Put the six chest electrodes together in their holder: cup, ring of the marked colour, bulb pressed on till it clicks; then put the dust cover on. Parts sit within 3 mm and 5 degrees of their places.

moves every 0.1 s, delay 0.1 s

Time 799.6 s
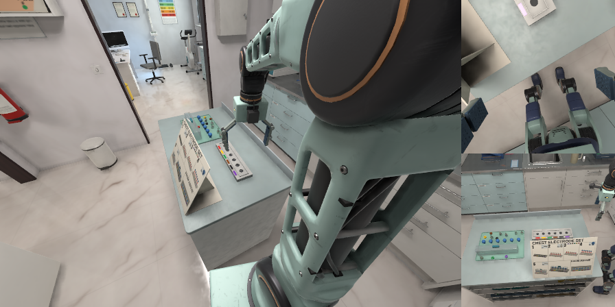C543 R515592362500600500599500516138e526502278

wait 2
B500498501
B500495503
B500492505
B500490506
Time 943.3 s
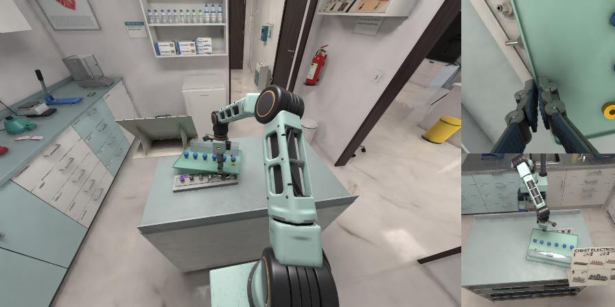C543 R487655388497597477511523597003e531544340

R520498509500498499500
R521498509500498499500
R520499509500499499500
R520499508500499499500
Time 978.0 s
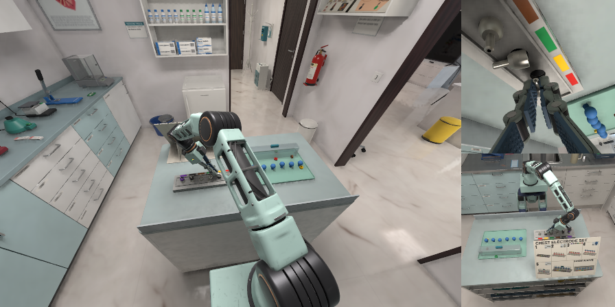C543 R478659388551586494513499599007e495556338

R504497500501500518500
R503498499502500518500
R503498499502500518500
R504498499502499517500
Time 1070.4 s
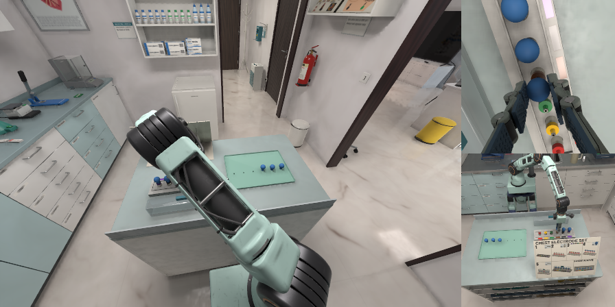C543 R429654377500600500484500599029e469545310

R500508500
R500508500
R501507500
hold
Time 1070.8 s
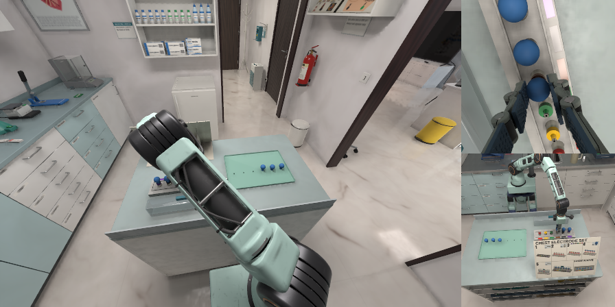C543 R429657378500600500484500599029e468546311

R500504500
hold
hold
R500501500
hold
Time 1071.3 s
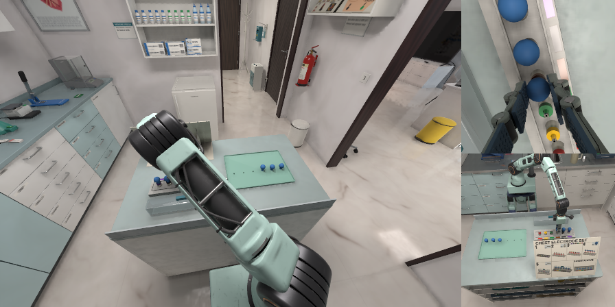C543 R428657378500600500484500599029e468546311

hold
hold
R500500500
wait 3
R500500500500500500515
R500500500500500500513
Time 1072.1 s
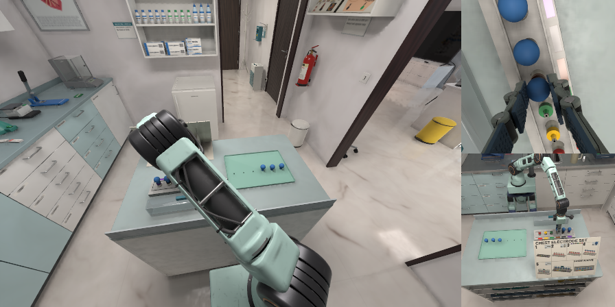C543 R429657377500600500484500599029e468546311

hold
hold
R500498500
R500490500
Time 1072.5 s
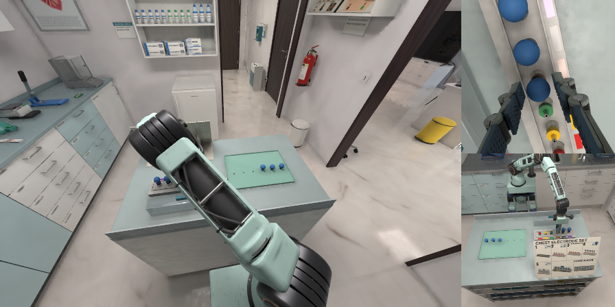C543 R429657377500600500484500599042e468546311

R504482501
R518480504
R533484508500500500510
R545491511
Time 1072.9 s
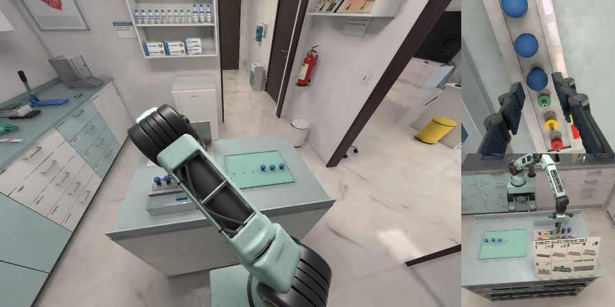C543 R432651378500600500484500599042e471542310

R551496512
R555499512e520487506
R554501512500501500500
R553502512
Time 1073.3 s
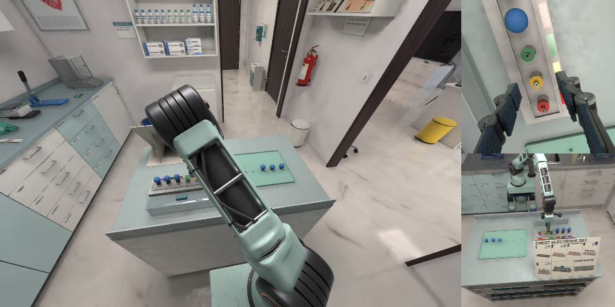C543 R453648383500600500484500599052e480534312

R554503513
R554503513
R554504512e519498512
R553504512
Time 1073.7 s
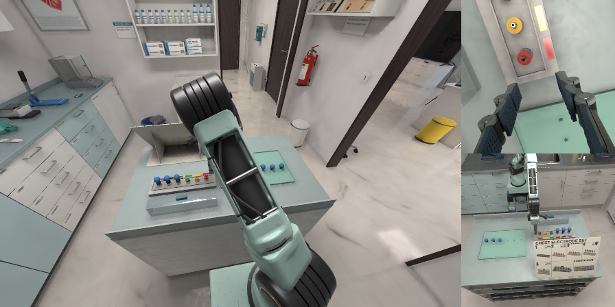C543 R477649389499600500484500599052e490531317

R554504513
R555503513
R554503512
R553504512e521505514
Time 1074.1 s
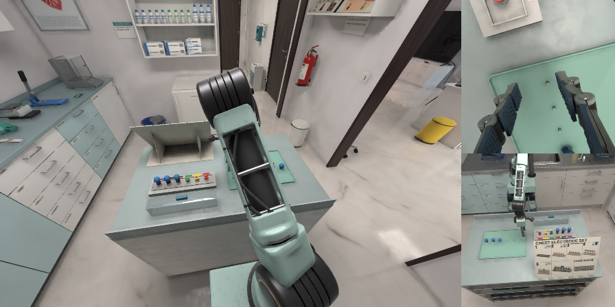C543 R500651395500600500484500599052e500531323

R553504513e521507515
R553504513e524508515
R555504513e526509515
R554505512500501500500e526510515
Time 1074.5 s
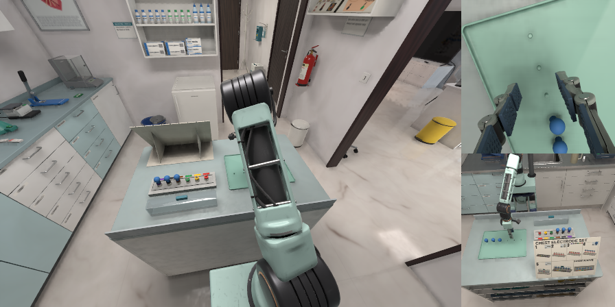C543 R524652400500600500484500599052e510533329

R550506511e525511515
R539507509
R525507506
R512504503
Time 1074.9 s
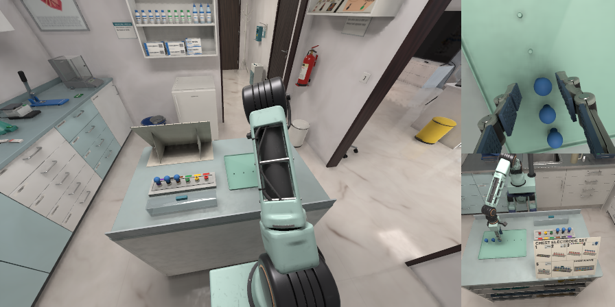C543 R544655405499600500485500599052e521539336

hold
hold
R500501500
R500507498500504500500
